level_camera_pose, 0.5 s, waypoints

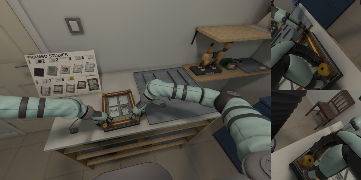R 20 525 293, 0 100 0, -87 0 -50, 32, tips 13 17 104, 20 61 105, 6 62 106. L -159 528 252, -2 100 1, -96 -2 -27, 32, tips 13 -17 104, 20 -62 105, 5 -62 105. Base. Head -12 42. Camera 590, 1 72 69, 100 -1 0
R505631323500600500413500450032t500500500i500500500m500500500 L460632313498600501404498473032t500500500i500500500m500500500 B500500500 E500500

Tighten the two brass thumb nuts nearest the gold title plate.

R505631323501600500469500405033t500499500 L461632312499600500446499416032m500500499 E500499
